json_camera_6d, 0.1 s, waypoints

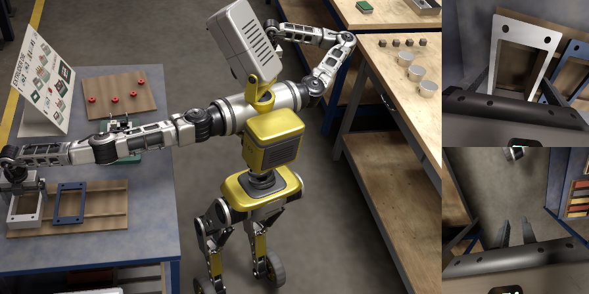R 184 -311 1935, -6 70 71, -96 15 -22, 24. L -652 178 1550, -6 70 71, 99 -6 13, 110. Base. Camera 1320, 6 -71 -71
{"right": {"position": [0.184, -0.311, 1.935], "rotation": [0.262, 0.696, -0.669, -0.963, 0.149, -0.223], "gripper": 0.024}, "left": {"position": [-0.652, 0.178, 1.550], "rotation": [-0.134, -0.709, 0.692, 0.989, -0.056, 0.135], "gripper": 0.110}, "base": [0.000, 0.000, 0.000]}

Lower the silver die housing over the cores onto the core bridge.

{"right": {"position": [0.183, -0.310, 1.935], "rotation": [0.268, 0.692, -0.671, -0.961, 0.147, -0.232], "gripper": 0.024}, "left": {"position": [-0.653, 0.185, 1.556], "rotation": [-0.135, -0.710, 0.691, 0.989, -0.056, 0.136], "gripper": 0.110}, "base": [0.000, 0.000, 0.001]}
